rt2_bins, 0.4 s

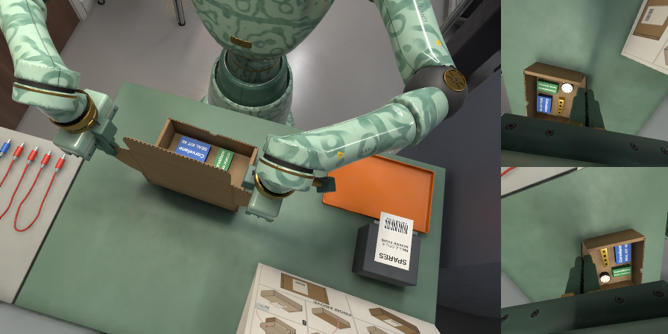R 573 -129 967, 0 10 -99, -100 -1 0, 2. L 569 183 971, 1 -11 -99, 100 3 1, 2. Base. Camera 741 188 1591, -34 -6 -94, -33 94 6

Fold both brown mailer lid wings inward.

0 126 129 128 128 128 114 244 125 127 128 128 129 142 244 128 128 128
